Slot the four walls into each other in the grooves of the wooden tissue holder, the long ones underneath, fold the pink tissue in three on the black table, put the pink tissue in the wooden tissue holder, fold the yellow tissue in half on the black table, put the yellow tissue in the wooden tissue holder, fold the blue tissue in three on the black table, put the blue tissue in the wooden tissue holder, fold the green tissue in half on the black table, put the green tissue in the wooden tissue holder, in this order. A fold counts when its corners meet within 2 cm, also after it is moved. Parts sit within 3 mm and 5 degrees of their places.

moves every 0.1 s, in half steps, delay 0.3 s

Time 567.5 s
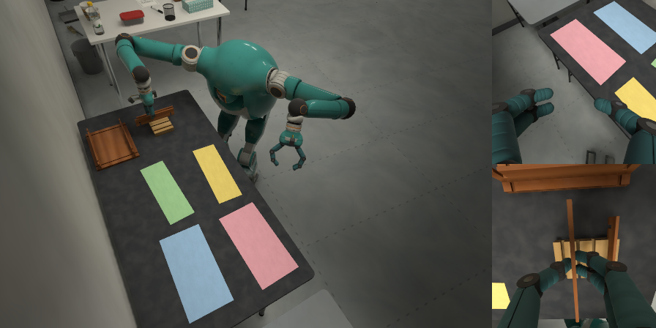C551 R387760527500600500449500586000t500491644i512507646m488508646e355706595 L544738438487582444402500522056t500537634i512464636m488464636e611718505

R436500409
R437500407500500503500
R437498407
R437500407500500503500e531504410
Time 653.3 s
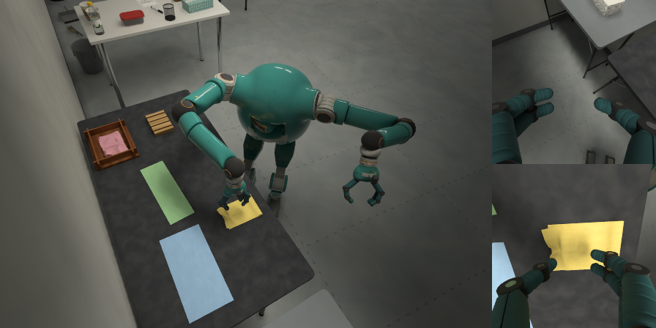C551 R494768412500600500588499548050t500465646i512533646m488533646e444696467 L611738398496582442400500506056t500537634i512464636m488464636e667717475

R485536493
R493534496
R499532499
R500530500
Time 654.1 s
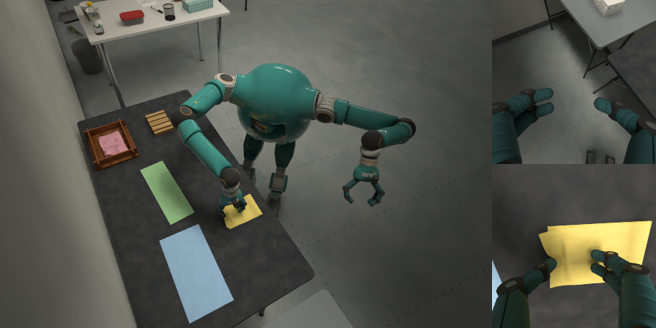C551 R491781410502600501588498548050t500465646i512533646m488533646e443703465 L610738398496582442400500506056t500537634i512464636m488464636e667717475

R546498525e521484493
R550498530500498500500e517490495
R549498528500498500500
R539502521
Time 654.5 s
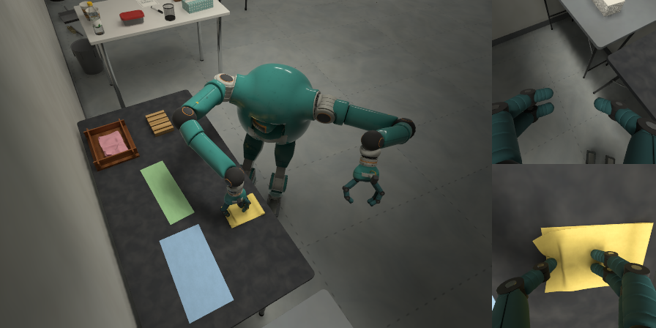C551 R498782414501600501588498548050t500465646i512533646m488533646e446701464 L611738398496582442400500506056t500537634i512464636m488464636e667718475

R528498515
R514480509
R506460506t500497500i500503500m500503500
R508448506498500504500
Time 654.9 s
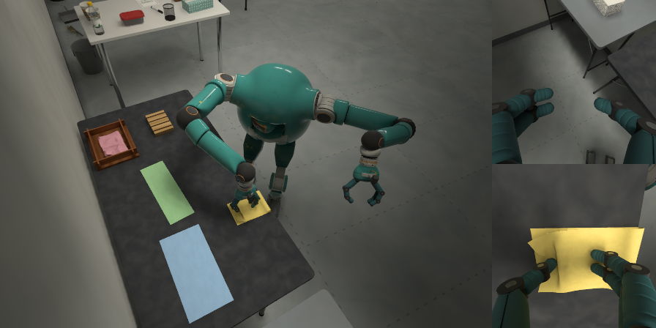C551 R506781419501600500587499549050t500465646i512533646m488533646e449700463 L611738398496582442400500506056t500537634i512464636m488464636e667717475

R518446510494500511500t500498500
R538464522487500524500
R556482532481500535500
R567492538478500543500
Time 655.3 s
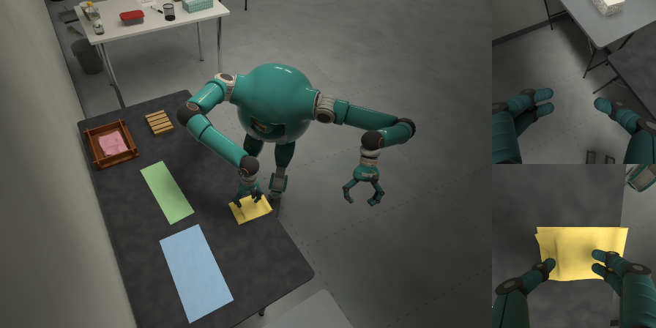C551 R508772420498600498587503549055t500463646i512535646m488535646e451694464 L610738398496582442400500506056t500537634i512464636m488464636e667717475

R570494539476502545500
R568498540476502542500
R563502537478500540500
R554514531481500538500
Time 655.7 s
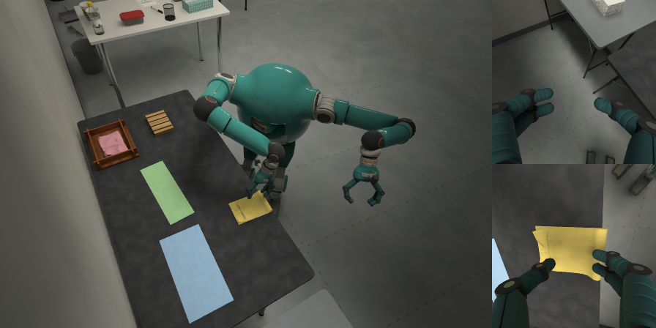C551 R521768427469594482582535546055t500463646i512535646m488535646e473685463 L611738398497582442400500506056t500537634i512464636m488464636e667717475

R546522525482500534500
R534524518485500525500
R524518513490500518500
R513510507
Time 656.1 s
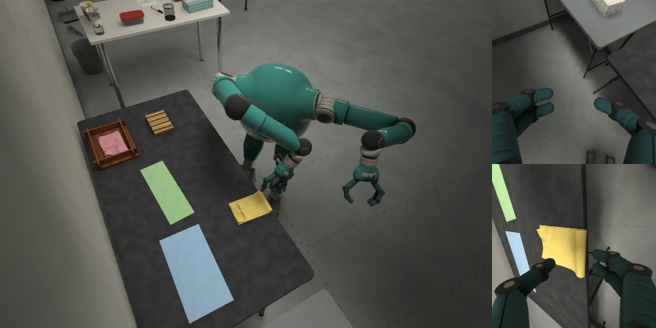C551 R532770433445578469568563538055t500463646i512535646m488535646e500687465 L611738398497582442400500506056t500537634i512464636m488464636e667717475

hold
R500500500500500500500
hold
hold
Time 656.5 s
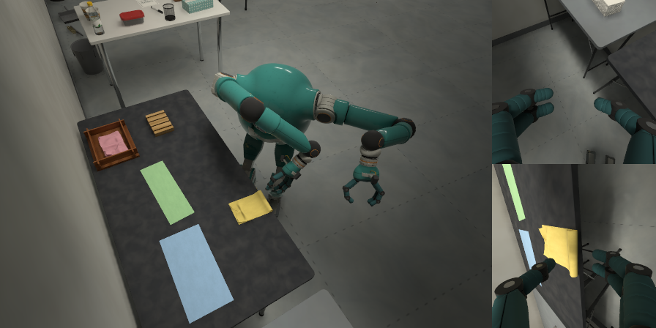C551 R535773435439571465562570535055t500463646i512535646m488535646e508690467 L610737398496582442400500506056t500537634i512464636m488464636e667717475

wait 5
R489500494503502494500t500503500i500499500m500498500
R476498484507502485500t500508499i500494500m500494500
R457498472513502473500t500503499i500498500m500498500
R440498463518502466500t500509498i500493499m500493499
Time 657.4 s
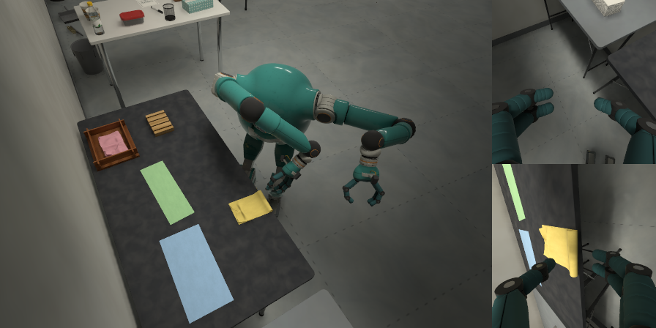C551 R534772435440572466563569535054t500464646i512535646m488535646e507690466 L611738398496582442400500506056t500537634i512464636m488464636e667717475

R428498456519504459500t500498500i500501500m500501500e363488484
R425498453521504455500t500497501
R425498453524504455500
R425500453522504457500
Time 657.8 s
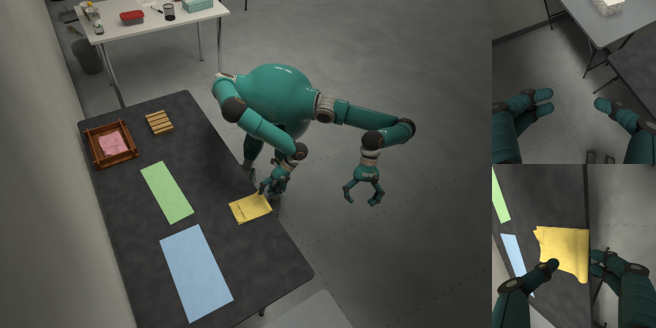C551 R523773428458588477578548541042t500471644i512530646m488530646e484687462 L611737398496582442400500506056t500537634i512464636m488464636e667717475

R430500456519504459500
R439502462516502465500
R458510474512502475500
R476518484507502485500
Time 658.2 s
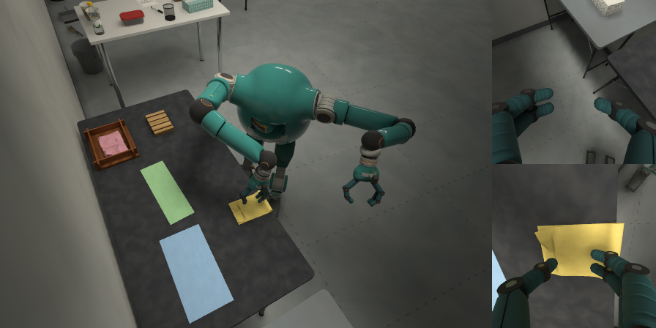C551 R508773419488599494589514543049t500466646i512533646m488533646e456692463 L610738398496582442400500506056t500537634i512464636m488464636e667717475

R489526494
R496532498
R500532500
R503530500500498500500
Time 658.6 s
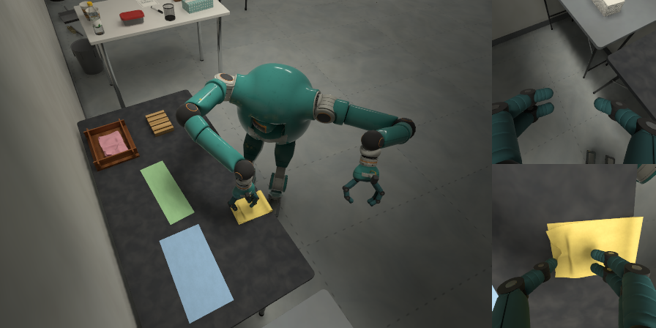C551 R502777415501600500591499542049t500466646i512533646m488533646e448698464 L611738398496582442400500506056t500537634i512464636m488464636e667717475

R511518506500496500500
R522506512500492500500
R529502516500490500500
R528498515500490500500
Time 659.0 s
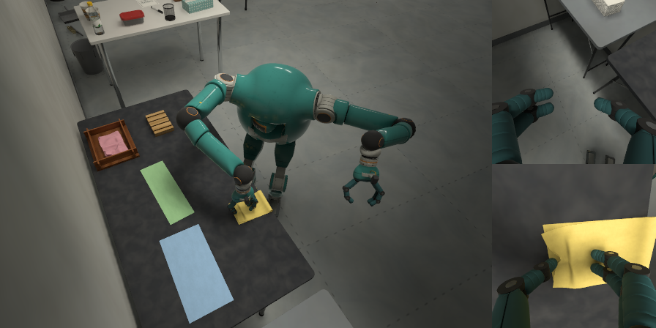C551 R503782415501600500590499543050t500466646i512533646m488533646e449701463 L610738398496582442400500506056t500537634i512464636m488464636e667717475

R520482509
R508462503t500497500i500503500m500503500
R507444504498500504500
R514442509496500510500m500503500
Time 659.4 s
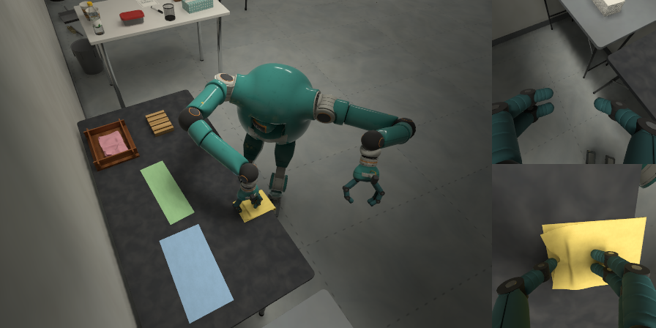C551 R508781418501600500587499549050t500466646i512533646m488533646e451700462 L611738398496582442400500506056t500537634i512464636m488464636e667717475

R535460519488500522500
R553482530481500535500e586448495
R566492537478500543500
R568494540476500545500
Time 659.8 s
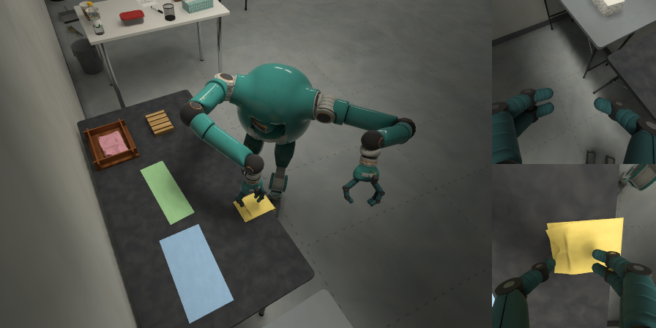C551 R512770420493600496587508549055t500463646i512535646m488535646e456692463 L610737398497582442400500506056t500537634i512464636m488464636e667717475

R567498538475500543500
R561502535478502540500
R554512531481502538500
R545522527482500534500
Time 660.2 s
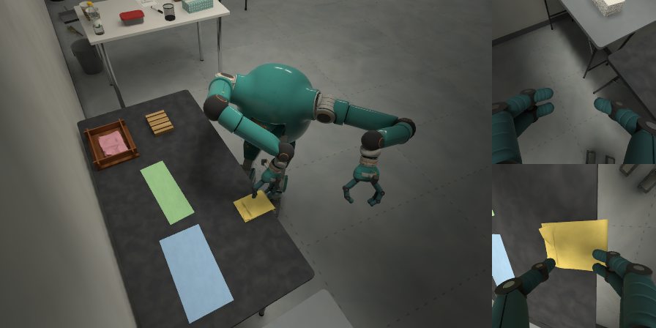C551 R525769427462590478578544544055t500463646i512535646m488536646e482684463 L611738398497582442400500506056t500537634i512464636m488464636e667717475

R535524519484500526500
R524518513488500520500
R514510509496500510500
hold
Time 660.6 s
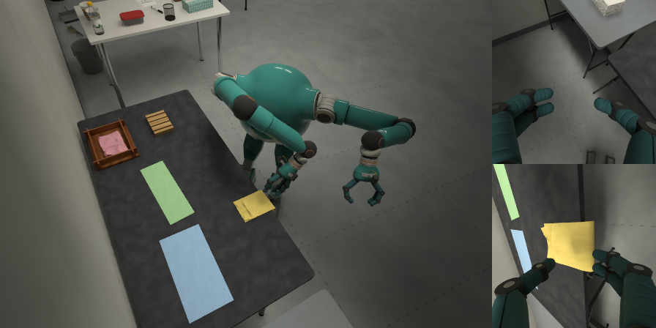C551 R534772433442574467565567536055t500463646i512535646m488536646e506688466 L611738398497582442400500506056t500537634i512464636m488464636e667717475

R500502500500500500500
hold
hold
hold
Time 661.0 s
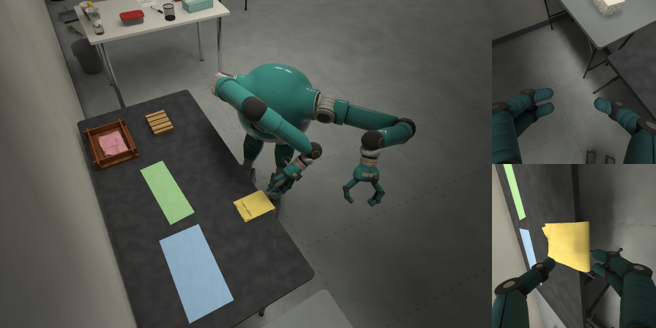C551 R536773434438571465562571535055t500463646i512535646m488536646e510690467 L610737398496582442400500506056t500537634i512464636m488464636e667717475

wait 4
R499520499496500507500t500503500i500499500m500498500
R494542497493500513500t500506499i500496500m500496500
R493556496490500518500t500502500i500499500m500499500
R487556493490500518500t500499500
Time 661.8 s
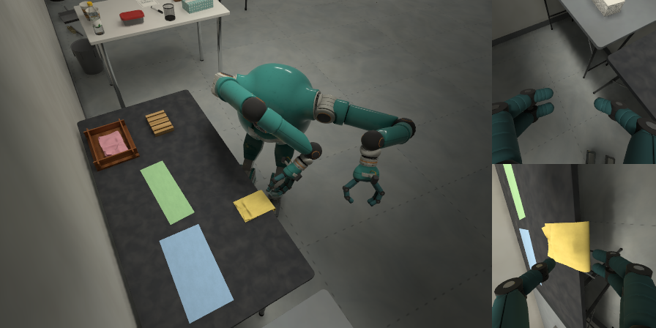C551 R536773433438570465561571534055t500463646i512535646m488536646e511691468 L610737398496582442400500506056t500537634i512464636m488464636e667717475

R476542487493500515500
R465522481
R462508478499500501500
R465500481t500502500i500498500m500497500
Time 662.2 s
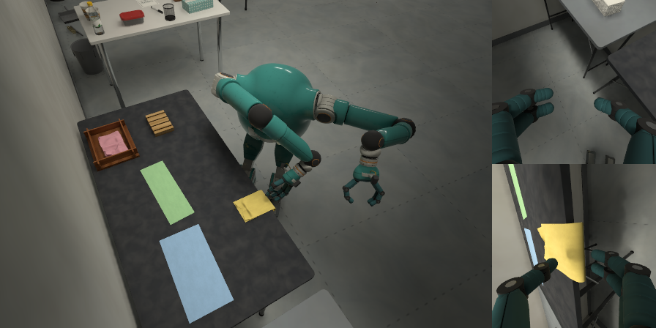C551 R534784432430559461552580529051t500466645i512534646m488534646e518702468 L611738398496582442400500506056t500537634i512464636m488464636e667717475

R480492488t500504500
R494488497501500499500t500503500i500497500
R503486503502500496500t500502500i500498500
R506486503502500496500t500506499i500495500m500495500
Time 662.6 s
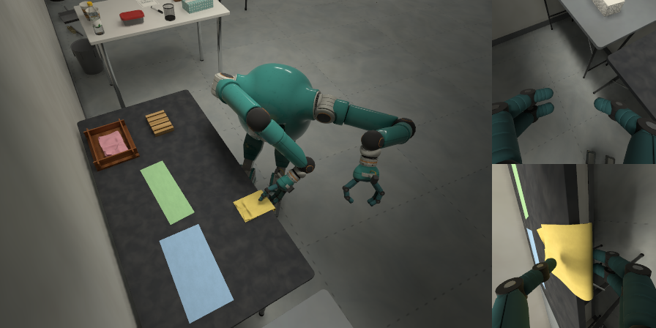C551 R526785428429558460550582528051t500466645i512533646m488533646e514700466 L610737398496582442400500506056t500537634i512464636m488464636e667717475

R507486504t500505500
R507486504503500497500t500505500i500495500m500495500
R507484504t500504500i500495500m500495500
R506484503502500496500t500504500i500495500m500495500
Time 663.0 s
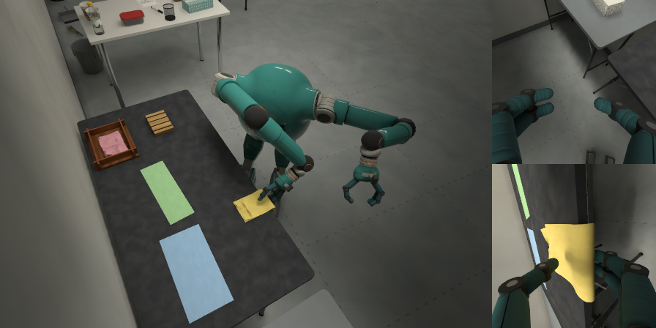C551 R527783428430560460552580529042t500471645i512530646m488530647e512698466 L610738398496582442400500506056t500537634i512464636m488464636e667717475

R504486502502500496500t500504500i500496500m500495500
R503486500t500504500i500496500m500495500
R500490500503500497500t500504500i500496500m500495500
R497494500t500504500i500496500m500495500
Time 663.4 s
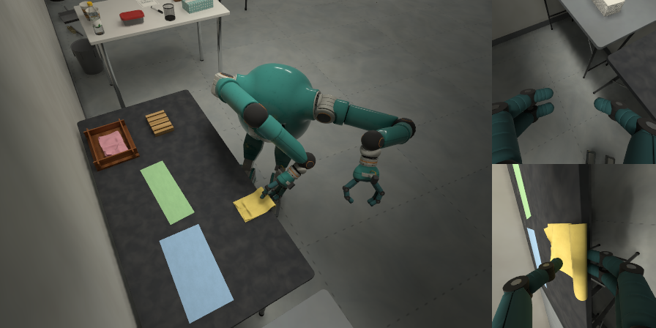C551 R528779429432562461554579530031t500476645i512524646m488524646e511695466 L611738398496582442400500506056t500537634i512464636m488464636e667717475

R494498497502500496500t500504500i500496500m500495500
R494502497t500504500i500496500m500495500
R494502497502500496500t500504500i500496500m500495500
R497502497t500504500i500496500m500495500
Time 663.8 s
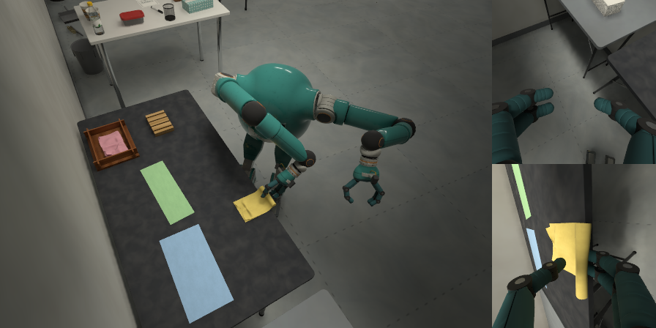C551 R528778429433564462555577531022t500480645i512520646m488518646e509693466 L611738398496582442400500506056t500537634i512464636m488464636e667717475

R499502499503500497500t500504500i500496500m500495500
R501504501t500504500i500496500m500495500
R501502501500500497500t500504500i500496500m500495500
Rt500504500i500496500m500495500
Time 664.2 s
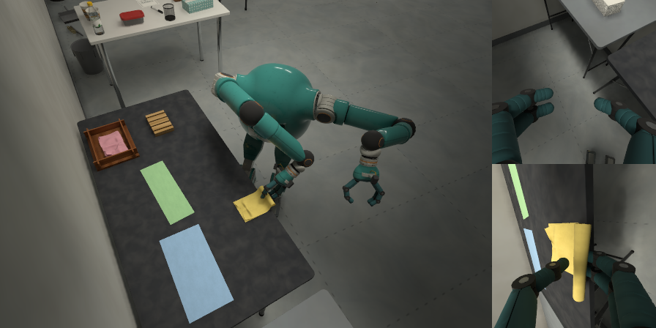C551 R527778428434566463557575532012t500485645i512515646m488513647e508693465 L610738398496582442400500506056t500537634i512464636m488464636e667717475

Rt500504500i500496500m500495500
Rt500504500i500495500m500495500
Rt500504500i500495500m500495500
Rt500504500i500495500m500494499
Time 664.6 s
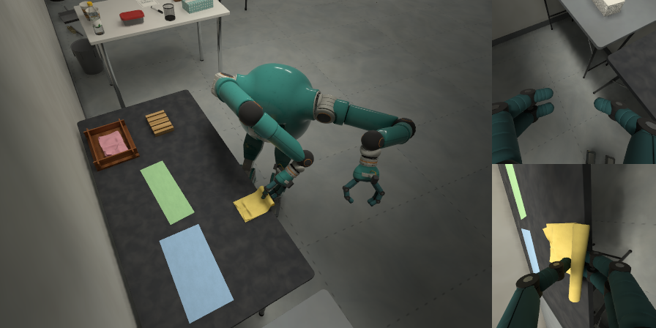C551 R527779429435567463559574532002t500490645i512511646m488507647e507693465 L611738398496582442400500506056t500537634i512464636m488464636e667717475

Rt500505500i500495500m500495499
Rt500504500i500495500
R497492497t500503499i500497500m500496499
R489476494t500508496i500494497m500491496
